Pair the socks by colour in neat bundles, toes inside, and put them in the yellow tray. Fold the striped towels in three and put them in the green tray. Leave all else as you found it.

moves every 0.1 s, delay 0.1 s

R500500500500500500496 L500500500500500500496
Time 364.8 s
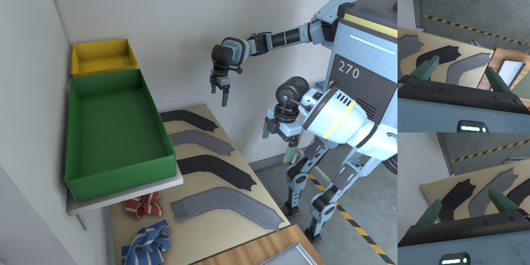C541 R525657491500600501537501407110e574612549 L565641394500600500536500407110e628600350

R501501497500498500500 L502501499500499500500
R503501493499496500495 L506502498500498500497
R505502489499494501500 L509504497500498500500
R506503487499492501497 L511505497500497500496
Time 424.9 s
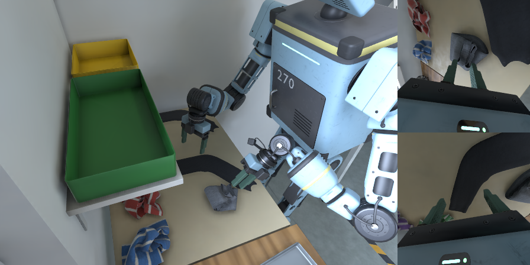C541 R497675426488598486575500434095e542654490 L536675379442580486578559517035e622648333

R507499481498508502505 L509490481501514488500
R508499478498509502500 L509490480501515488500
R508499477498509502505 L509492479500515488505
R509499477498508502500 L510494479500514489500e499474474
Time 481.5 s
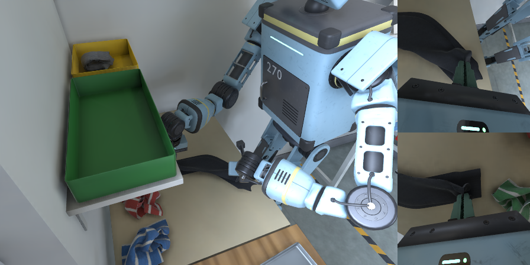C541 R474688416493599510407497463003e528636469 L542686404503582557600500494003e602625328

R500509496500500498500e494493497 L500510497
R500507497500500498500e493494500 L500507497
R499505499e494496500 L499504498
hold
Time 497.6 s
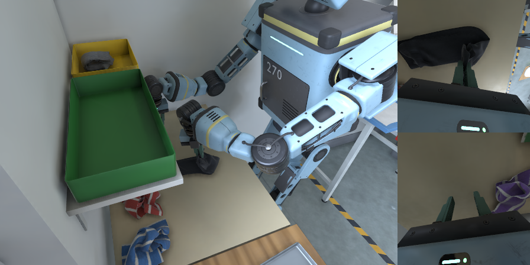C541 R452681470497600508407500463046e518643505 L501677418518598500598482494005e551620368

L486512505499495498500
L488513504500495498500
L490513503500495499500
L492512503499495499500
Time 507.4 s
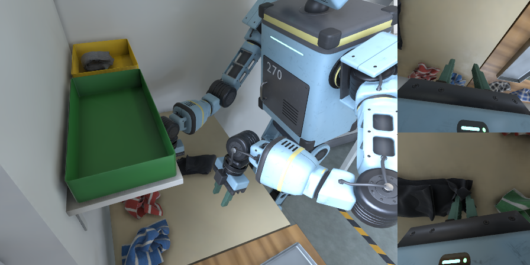C541 R473694415500600500407500462011e526636471 L518665359477597488545500411041e593603320

R504504503
hold
R502504502
hold
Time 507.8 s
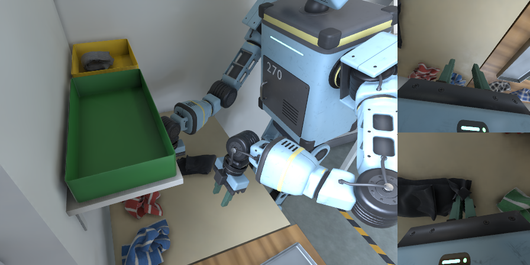C541 R474694415499600500407499463007e527637471 L518665359477597488545500411041e593603320

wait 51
R502502502500500500500e500503505
R503499502499500501500
R503497502499500502500
R503494501499500503500
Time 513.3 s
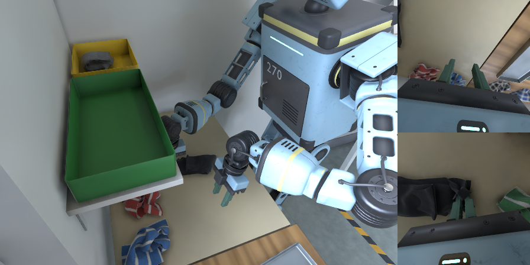C541 R475694416498600499407498463007e528639473 L518665359477597488545500411041e593603320

R504492501499500503500
R505491501499500503500
R506491502499500504500
R507490502499500504500
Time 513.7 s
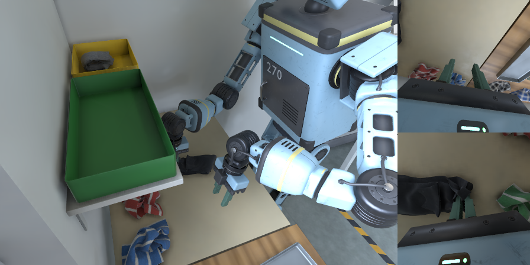C541 R477690416493600497407493463007e531643476 L518665359477597488545500411041e593603320

R509489503499501504500
R510488503499501505500
R511489503499500505500
R512490504498500505500
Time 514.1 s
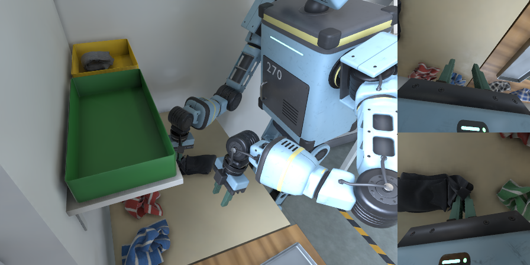C541 R481685417486599495408485464007e536647479 L518665359477597488545500411041e593603320

R513491504498500505500
R515492504499500505500
R516492504499501505500
R517493504498501505500e513509512
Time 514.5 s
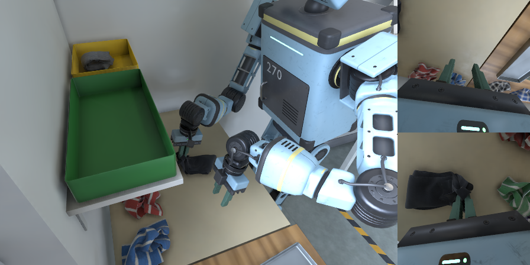C541 R487681419478597492409477465007e542652483 L518665359477597488545500411041e593603320

R517495505498500506500
R517497505498500506500
R517499504498501505500
R516500504498501505500
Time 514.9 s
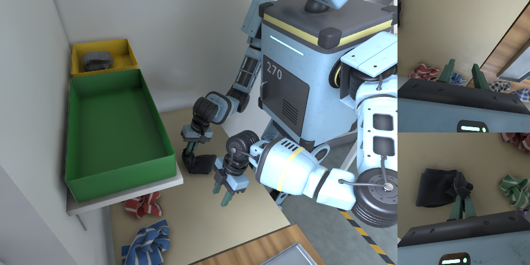C541 R495678421470595489411468467007e549656489 L518665359477597488545500411041e593603320

R516502504499500506500
R515503504499500506500
R514505504498500505500
R513506504498500505500
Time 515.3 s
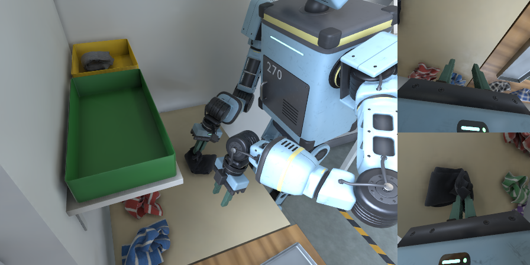C541 R502679423462591486414460468007e555659495 L518665359477597488545500411041e593603320

R511507504499501505500e509505513
R510507502499501505500
R508509502499500504500
R507508502498500504500
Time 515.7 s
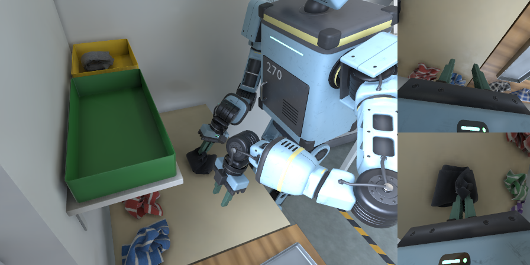C541 R507682425455588484417453470007e559661500 L518665359477597488545500411041e593603320

R507508502498500504500
R505508502499500504500
R504507501499500503500
R503507500499500503500
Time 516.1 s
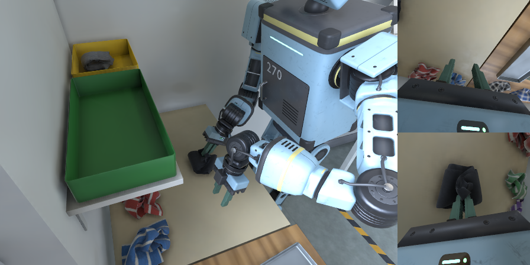C541 R509686426450585482420447471007e563662504 L518665359477597488545500411041e593603320

R502506501499501503500
R501505501
R501503500500500501500
R500501500
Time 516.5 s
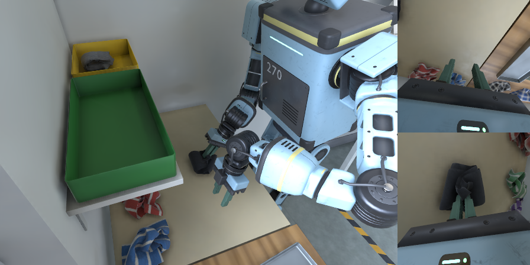C541 R510688426448583481422444472007e564662506 L518665359477597488545500411041e593603320

hold
hold
R502501500
R503503501
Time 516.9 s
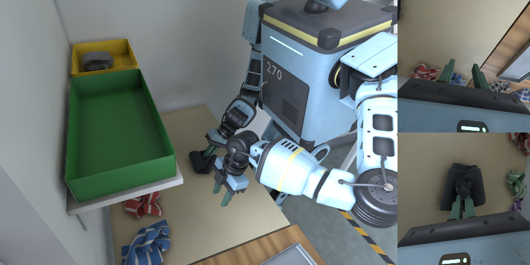C541 R511688426447583481422444472007e565662506 L518665359477597488545500411041e593603320

R503503501
R503503501500500500505
R502501500
R501500500500500500510
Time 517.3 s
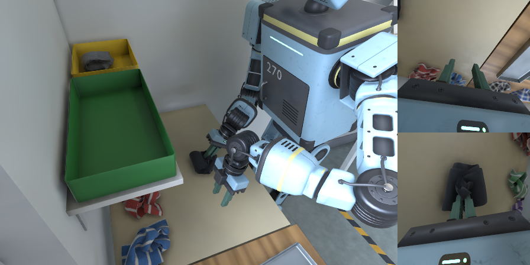C541 R512689426447583481422444472012e566662506 L518665359477597488545500411041e593603320

R500498500
R500498500500500500508
hold
R501498500
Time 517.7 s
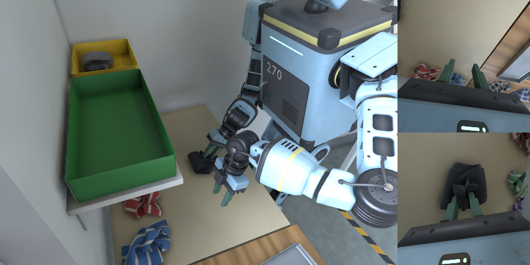C541 R512688426447583481422444472025e566662506 L518665359477597488545500411041e593603320

R503495501
R505493502500500500503
R507489502e499500502
R509485503e493499504
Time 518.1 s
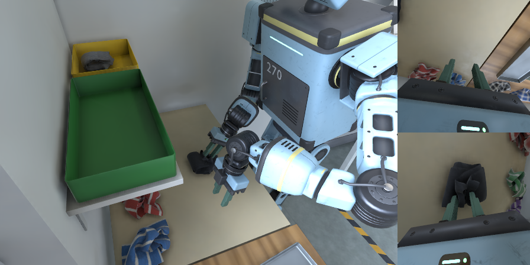C541 R514685427447583481422444472028e566662507 L518665359477597488545500411041e593603320

R507485503e494499502
R506487502500500500508
R503490501501498500500
R501492500502497500506
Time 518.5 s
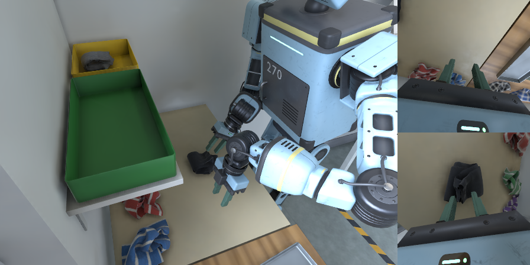C541 R516679428447583481422444471036e565662507 L518665359477597488545500411041e593603320

R499493499503495500500
R498493499505492500505
R498494499506490500500
R498494498507488500506
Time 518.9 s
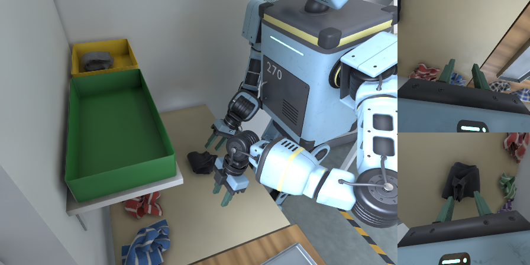C541 R516676427449584481427446459047e561661506 L518665359477597488545500411041e593603320

R497494498508486500500e481498499
R497495499508486500506e480497500
R497496499508485501500
R497496498509485501505
